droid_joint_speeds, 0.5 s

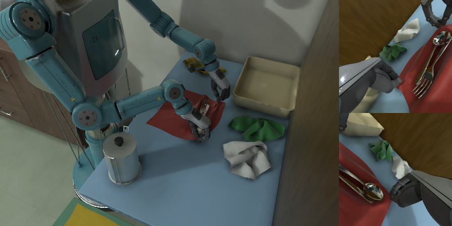R joints 31 6 -41 84 -3 -74 44, 525 -72 834, -2 0 -100, 100 -5 -2, 0, tips 15 45 122, 23 54 124, 5 55 123. L joints 35 24 -40 85 26 -60 18, 542 163 834, -2 1 -100, -95 31 3, 0, tips 13 -51 120, 21 -51 124, 3 -52 123. Torso joints 368. Base. Camera 661 -713 1582, -26 67 -70, 93 37 0

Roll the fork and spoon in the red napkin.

[0.00, 0.00, 0.00, 0.00, 0.00, 0.00, 0.00, 1.00, 0.000, 0.000, 0.000, 0.000, 0.000, 0.000, 0.000, 0.000, 0.000, 0.01, 0.00, 0.00, 0.00, 0.02, -0.01, 0.00, 1.00, -0.008, 0.042, 0.014, 0.006, -0.027, 0.014, -0.002, -0.016, 0.007, 0.000, 0.000, 0.000, 0.000]
